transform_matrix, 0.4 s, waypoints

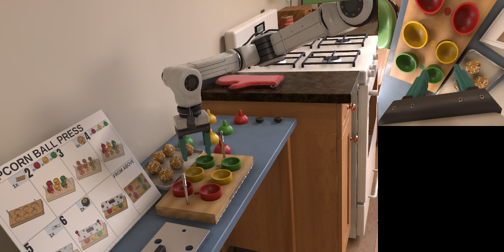R 793 72 90, -1 0 -100, 84 54 -1, 62. Base. Camera 388 1077 598, 36 -86 -36, -93 -33 -14
matrix: -0.536 0.844 -0.005 0.793 0.844 0.536 -0.002 0.072 0.001 -0.005 -1.000 0.090; gripper: 0.062
base: 0.000 0.000 0.000

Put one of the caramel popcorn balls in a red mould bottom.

matrix: -0.538 0.843 0.000 0.889 0.843 0.538 0.000 0.101 0.000 0.000 -1.000 0.075
